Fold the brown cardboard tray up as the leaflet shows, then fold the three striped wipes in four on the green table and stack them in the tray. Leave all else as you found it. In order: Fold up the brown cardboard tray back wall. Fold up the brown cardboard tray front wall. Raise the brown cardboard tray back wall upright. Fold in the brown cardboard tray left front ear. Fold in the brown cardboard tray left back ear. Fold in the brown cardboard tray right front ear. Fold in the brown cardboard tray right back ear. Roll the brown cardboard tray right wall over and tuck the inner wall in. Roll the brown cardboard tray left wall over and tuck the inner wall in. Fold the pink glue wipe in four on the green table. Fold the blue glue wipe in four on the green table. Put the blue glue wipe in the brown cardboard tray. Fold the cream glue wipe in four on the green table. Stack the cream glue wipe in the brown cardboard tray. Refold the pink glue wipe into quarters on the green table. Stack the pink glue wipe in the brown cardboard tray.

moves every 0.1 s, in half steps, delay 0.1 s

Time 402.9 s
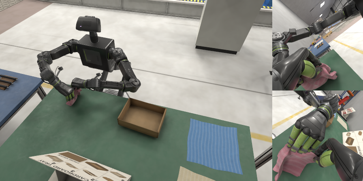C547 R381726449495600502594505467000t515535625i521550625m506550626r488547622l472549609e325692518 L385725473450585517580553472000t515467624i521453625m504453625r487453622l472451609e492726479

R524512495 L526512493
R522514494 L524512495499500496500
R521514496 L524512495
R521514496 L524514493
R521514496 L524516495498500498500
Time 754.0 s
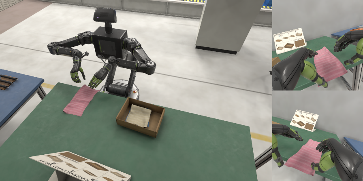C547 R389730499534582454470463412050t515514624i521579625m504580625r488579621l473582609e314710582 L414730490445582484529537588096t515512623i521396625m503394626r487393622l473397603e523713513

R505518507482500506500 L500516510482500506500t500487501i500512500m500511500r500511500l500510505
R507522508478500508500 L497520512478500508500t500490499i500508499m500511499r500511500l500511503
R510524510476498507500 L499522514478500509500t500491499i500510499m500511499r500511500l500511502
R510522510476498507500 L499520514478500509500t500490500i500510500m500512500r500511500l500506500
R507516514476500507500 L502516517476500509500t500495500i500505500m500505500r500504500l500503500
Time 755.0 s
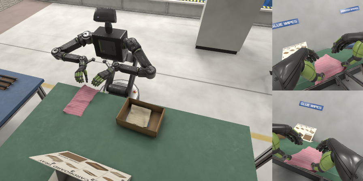C547 R392738504525562426478429433050t515514624i521579625m504580625r488579621l473582609e315728587 L414738496436562455522571567052t515487624i521420625m504420625r488420622l473418610e526731518

R506508518476500507500e505532513 L506506518478500508500t500491499i500504500m500503500
R506508518476500507500e505530513 L504508517478500508500t500502500i500498500m500499500
R506510518476500509500 L504510517476500509500i500498500m500499500
R507514516476500509500 L505514515476500509500
R505520513476500507500 L503520513476500509500
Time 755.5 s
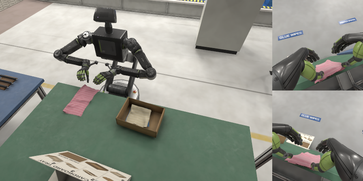C547 R393740508520546414484414451050t515514624i521579625m504580625r488579621l473582609e316736590 L416740500432546443516586549047t515484624i521422625m504421625r488420622l473418610e528739523

R502528509476500507500 L502528511476500507500
R502534509476500507500 L502534509476500507500
R502536509476500507500 L503534507476500507500e495522513
R501530504476500507500 L501532504478500509500e490518508
R500524498476500509500 L500526500478500509500
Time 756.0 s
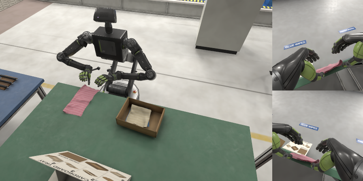C547 R394748510518527405490405471050t515514624i521579625m504580625r488579621l473582609e320745594 L417747503429527435510595528050t515486624i521421625m504421625r488420622l473418610e527747528

R498520491476500509500 L497520493476500507500
R497510487476500507500 L497510487476500507500
R496506489482500506500 L496506489482500506500
R498504491487500503500 L496504491487500503500
R499500496493500503500
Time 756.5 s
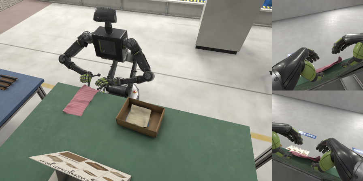C547 R393752508517507402498400492050t515514624i521579625m504580625r488579621l473582609e323749592 L416752500428507431502600508050t515486624i521421625m504421625r488420622l473418610e523750528

R500498500e497496493 L500498500498500502500
hold
hold
hold
hold
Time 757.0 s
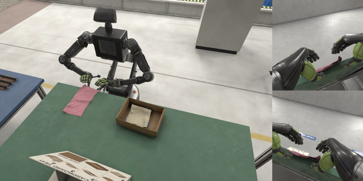C547 R393752507516505401499400495050t515514624i521579625m504580625r488579621l473582609e323748591 L416752500428504431501600505050t515486624i521421625m504421625r488420622l473418610e523751528

hold
R498498500
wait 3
R500500500 L500498500
R501500496 L498502498
R499500494 L497504493
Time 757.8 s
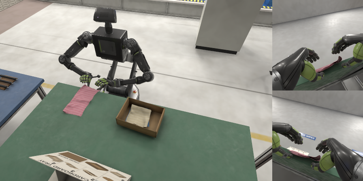C547 R393752507516505401499400495050t515514624i521579625m504580625r488579621l473582609e323748591 L416752500428505431502600505050t515486624i521421625m504421625r488420622l473418610e523751528

R498500491498500498500 L497504493
R498500491 L497502493
R498500491 L498502491
R498498491 L496500489
R498498491 L496498491
